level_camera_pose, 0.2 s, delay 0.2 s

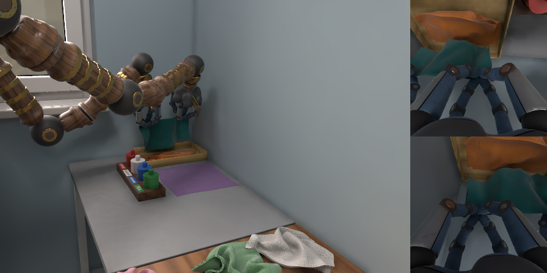R -89 380 1533, -18 84 52, -92 -33 21, 8, tips 0 -15 175, 13 -2 174, -1 12 174, -12 0 173. L -237 397 1457, -3 92 40, -31 37 -88, 6, tips 0 14 175, 13 2 175, -1 -11 174, -12 0 176. Base. Camera 1341, 1 30 96, 100 -3 0
R478595633482584552408467521008t500500500i500500500m500500500r500500500 L441599614497592540469537412006t500500500i500500500m500500500r500500500 B500500500

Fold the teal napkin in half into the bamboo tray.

R476589633482584552408467521000t500501499i496502497m501496497r503500497 L440600614497592540469537412000t500497498i492498496m501506497r508500496
